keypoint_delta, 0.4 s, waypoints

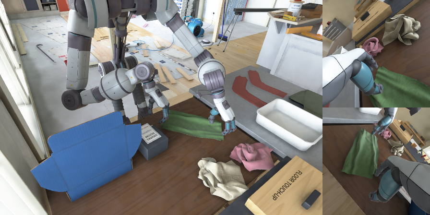R -9 676 802, -19 98 3, 77 17 -61, 60, tips 21 18 153, 30 99 154, 6 98 154. L 310 678 724, -2 98 19, -67 -15 73, 61, tips 21 -18 153, 30 -100 155, 6 -98 154. Base. Camera 736, 2 61 79, 100 -3 0

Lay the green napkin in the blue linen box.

R582467414544510522565490553t500500500i500501500m500499500 L454465641468513399495492447t500500500i500501500m500500500 B500500500
